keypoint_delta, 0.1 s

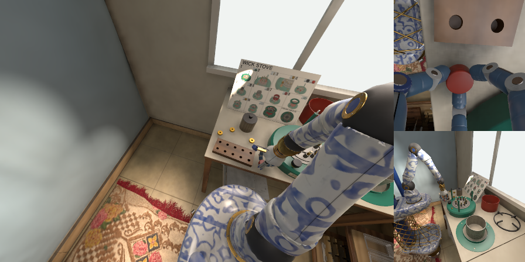R 328 685 295, -7 99 10, 76 -1 66, 25, tips 0 -21 146, 18 11 146, -17 10 146. Base. Camera 1520, 0 81 58, 100 0 0

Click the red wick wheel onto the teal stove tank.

R511469490511499510488499491t500513494i481489490m517490491
